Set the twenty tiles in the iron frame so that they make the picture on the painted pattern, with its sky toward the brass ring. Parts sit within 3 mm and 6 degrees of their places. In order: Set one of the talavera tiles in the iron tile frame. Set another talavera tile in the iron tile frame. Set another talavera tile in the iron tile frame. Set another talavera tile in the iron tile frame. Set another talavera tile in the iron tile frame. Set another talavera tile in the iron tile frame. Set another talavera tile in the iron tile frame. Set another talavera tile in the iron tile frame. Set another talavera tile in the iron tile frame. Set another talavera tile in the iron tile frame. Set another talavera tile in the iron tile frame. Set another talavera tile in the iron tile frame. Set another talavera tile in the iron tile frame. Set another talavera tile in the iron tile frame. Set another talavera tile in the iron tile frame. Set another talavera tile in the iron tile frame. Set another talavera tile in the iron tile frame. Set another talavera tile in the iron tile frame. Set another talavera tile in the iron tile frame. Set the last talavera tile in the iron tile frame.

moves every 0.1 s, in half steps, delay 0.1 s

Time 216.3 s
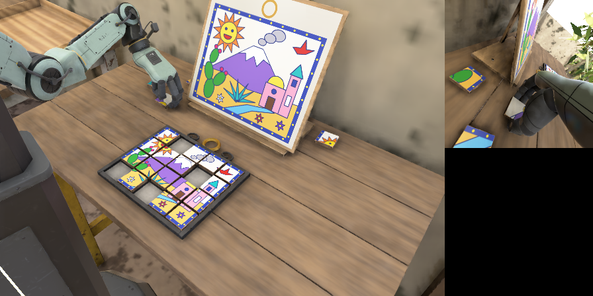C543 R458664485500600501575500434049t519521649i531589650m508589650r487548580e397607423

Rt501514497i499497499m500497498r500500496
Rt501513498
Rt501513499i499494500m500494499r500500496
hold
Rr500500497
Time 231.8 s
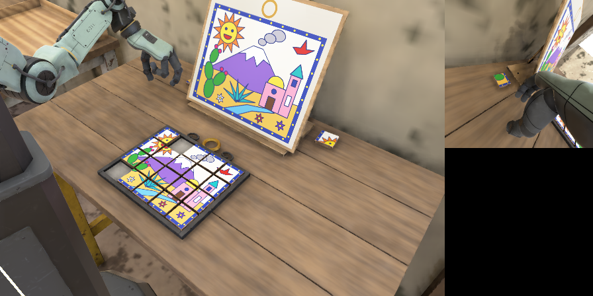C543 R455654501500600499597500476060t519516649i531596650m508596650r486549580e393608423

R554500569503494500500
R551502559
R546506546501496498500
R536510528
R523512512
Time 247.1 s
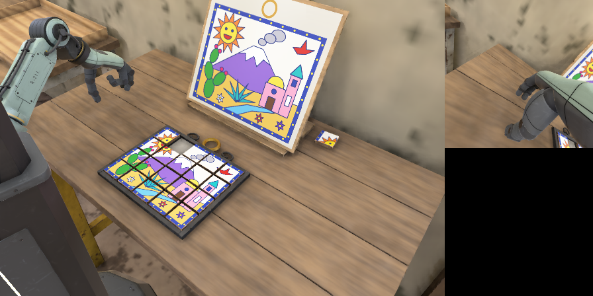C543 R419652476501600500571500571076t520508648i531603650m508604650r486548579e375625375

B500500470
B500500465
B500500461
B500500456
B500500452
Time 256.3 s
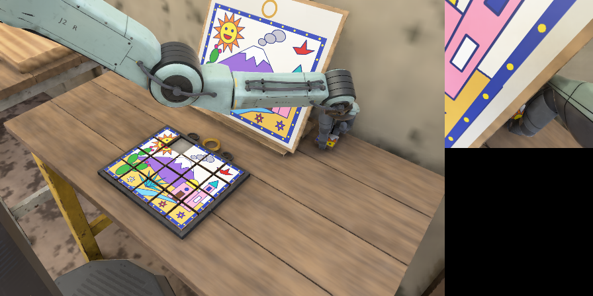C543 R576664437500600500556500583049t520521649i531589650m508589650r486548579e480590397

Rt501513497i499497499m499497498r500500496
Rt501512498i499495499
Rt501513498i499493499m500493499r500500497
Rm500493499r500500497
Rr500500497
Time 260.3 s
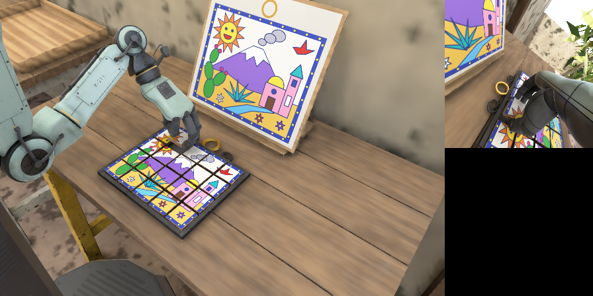C543 R474656431501600500576500435047t519523648i530589650m508589650r486552568e400625380

R500508496
R499504498
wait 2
Rt501512498
R498504501t501506499i500497499m500497499
R497510502t500499500i500501500m500500501
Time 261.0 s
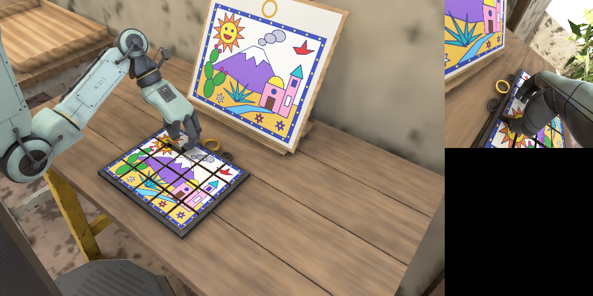C543 R474658430500600500577500436047t519523648i530589650m508589650r486552568e400625380

R498510501m500501500
R500506500i500501500
Rt500499500i500501500m500501499
Ri500502500m500502500
R500492500t500495500i500505500m500506500r500499502
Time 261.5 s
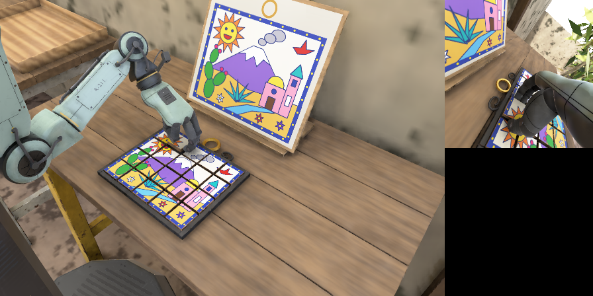C543 R474660430500600500577500436051t519521648i531591650m508590650r486552568e399625379

R499484503t500492500i500508500m500509500r500498506
R501478506499496498500t500490500i500510500m500510500r500497508
R502472511498492501500t500489500i500511500m500510500r500498508
R505460520498486501500t500489500i500511500m500510500r500499505
R507450531500478500500i500508500m500508500r500500503
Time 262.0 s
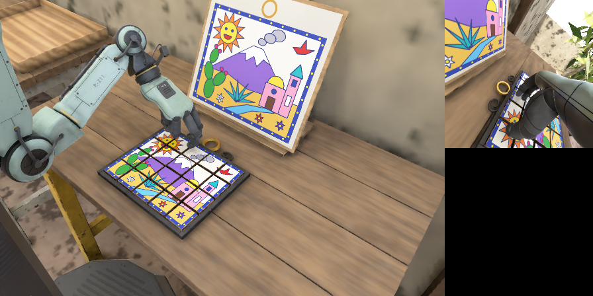C543 R474655432500600500579500438074t519509649i531603650m508603650r487549576e400625381

R509442541500472500500
R511440548500468500500r500500501
R514440553500464500500
R515442554500462500500
R511454548500468500500
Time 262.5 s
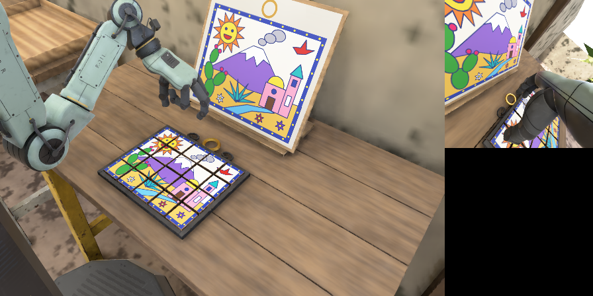C543 R477639443500600499592500462090t519502649i531611650m508611650r486549579e406625389

R509470537501474502500
R506484522503484501500
R502492511502492499500
R500496504
hold
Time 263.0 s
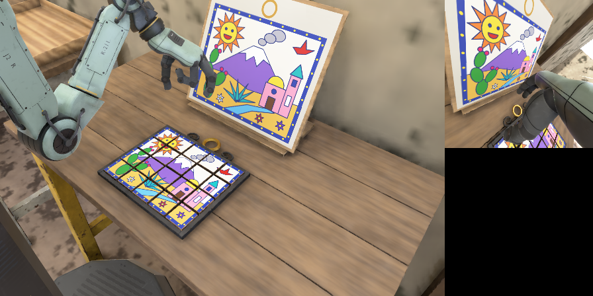C543 R479632452500600500598500482090t519502649i531611650m508611650r486549579e410625395

hold
R507500489500494500500
R515500474500486500500
R521500459500478500500
R527500445500470500500
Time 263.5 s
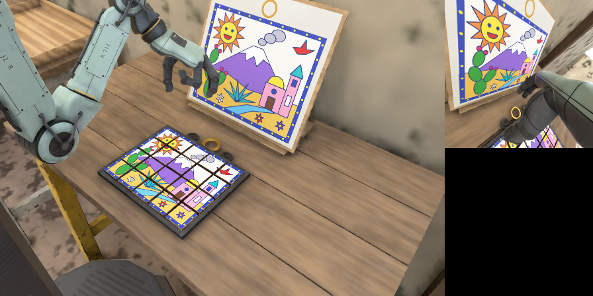C543 R481632448500600500599500490090t519502649i531611650m508611650r486549579e409625393

R526500439502468499500
R522500437502468499500
R519500439500468500500
R515500441499468498500
R511500442499470498500
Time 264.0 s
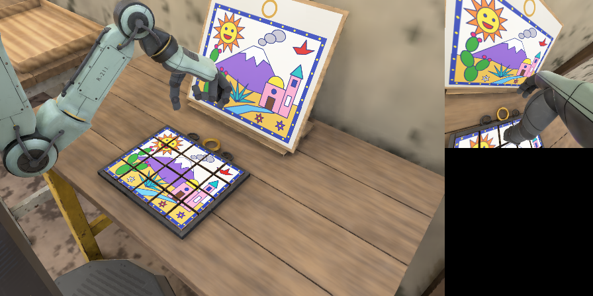C543 R488632432499600500598501521090t519502649i531611650m508611650r486549579e402625384

R506500442500470500500
R504500441500470500500
R499502442499470498500
R496502441499468498500
R493500439500468500500
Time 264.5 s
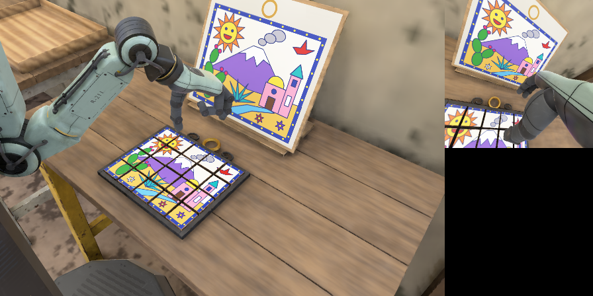C543 R489632416500600500587500549090t519502649i531611650m508611650r486549579e396625384

R490500438498468501500
R487500437498468501500
R486500443498472501500
R484502451498476501500
R487502468497484502500
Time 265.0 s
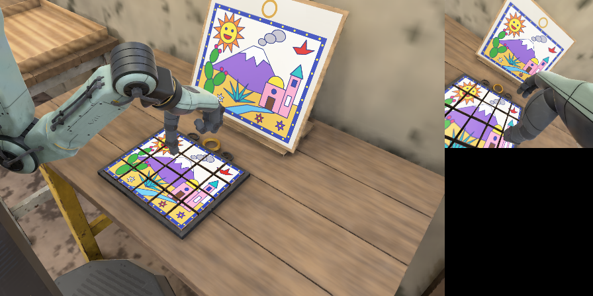C543 R485632399501600501569499572090t519502649i531611650m508611650r486549579e399625386

R494500483498492504500
hold
hold
hold
hold
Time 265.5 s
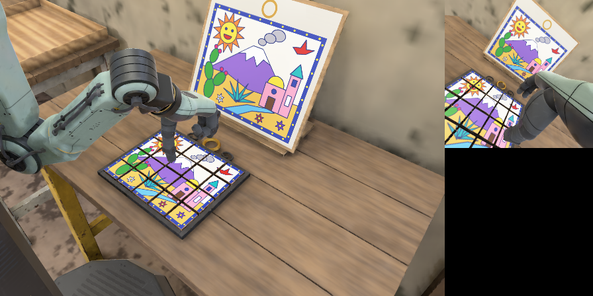C543 R484632396500600500565500576090t519502649i531611650m508611650r486549579e401625386

hold
hold
hold
hold
hold
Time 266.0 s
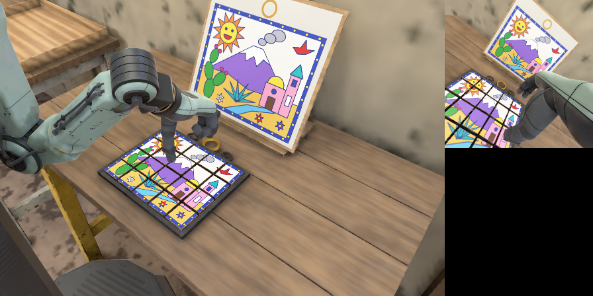C543 R484632396500600500565500576090t519502649i531611650m508611650r486549579e402625386

hold
hold
hold
hold
hold
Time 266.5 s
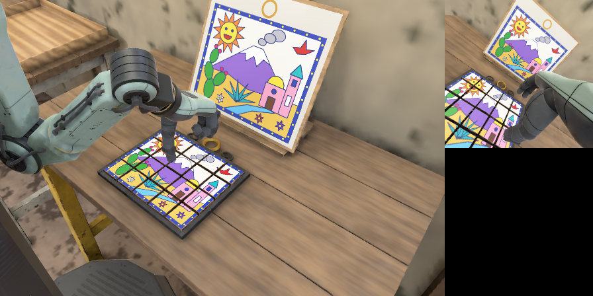C543 R484632396500600500565500576090t519502649i531611650m508611650r486549579e402625386

done
